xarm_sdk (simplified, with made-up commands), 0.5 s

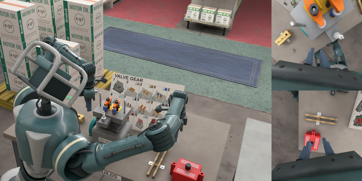R 520 -239 221, 0 0 -100, 62 79 0, 38. L 280 121 260, 0 0 -100, -35 -94 0, 19. Base. Camera -318 -990 1165, 52 66 -54, 80 -60 5
right.set_servo_cartesian([520.0, -238.9, 220.7, -179.9, 0.1, 141.8])
right.set_gripper_position(295)
left.set_servo_cartesian([280.4, 121.0, 260.4, -179.8, -0.1, -20.3])
left.set_gripper_position(151)
base.move(0.0, 0.0, 0.0)

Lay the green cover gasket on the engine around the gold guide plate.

right.set_servo_cartesian([528.4, -279.3, 192.4, -179.8, 0.2, 143.1])
left.set_servo_cartesian([294.2, 152.7, 261.8, -179.8, -0.1, -30.2])
